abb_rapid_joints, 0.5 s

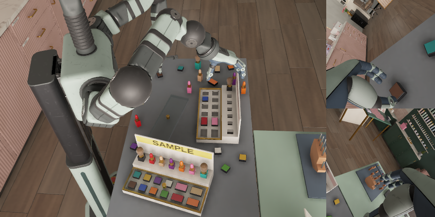R joints 155 39 62 114 73 -16 -19, 462 -188 449, 0 0 -100, 100 0 0, 81, tips 13 -10 103, 18 89 104, 3 90 105, -11 90 102. L joints 108 26 15 125 62 18 93, 306 384 49, 0 0 -100, 10 -100 0, 37, tips 13 -15 104, 20 -64 105, 5 -64 105, -8 -34 55. Torso joints 817. Base. Camera 217 -915 1120, 4 69 -72, 98 -17 -10
T_ROB_R: MoveAbsJ [155.4,39.5,62.5,113.7,73.4,-16.2,-18.6], vmax, fine, tool0;
T_ROB_R: g_MoveTo 80.6;
T_ROB_R: Set_thumb [12.5,-10.3,103.3];
T_ROB_R: Set_index [17.8,89.0,104.3];
T_ROB_R: Set_middle [3.3,89.6,105.3];
T_ROB_R: Set_ring [-10.6,89.9,102.2];
T_ROB_L: MoveAbsJ [107.6,26.4,15.0,124.6,62.0,18.1,93.4], vmax, fine, tool0;
T_ROB_L: g_MoveTo 36.5;
T_ROB_L: Set_thumb [12.5,-14.8,104.3];
T_ROB_L: Set_index [20.4,-63.9,105.4];
T_ROB_L: Set_middle [4.9,-63.8,105.0];
T_ROB_L: Set_ring [-8.3,-34.2,55.1];
Set_torso [816.9];
Set_base [0.0,0.0,0.0];

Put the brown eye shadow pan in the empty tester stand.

T_ROB_L: MoveAbsJ [103.5,25.5,15.3,121.4,60.8,19.2,93.5], vmax, fine, tool0;
T_ROB_L: g_MoveTo 36.3;
T_ROB_L: Set_thumb [12.6,-14.6,104.3];
T_ROB_L: Set_index [20.3,-63.7,105.4];
T_ROB_L: Set_middle [4.9,-63.2,105.1];
T_ROB_L: Set_ring [-8.3,-34.4,54.4];
Set_base [-0.2,0.1,0.0];
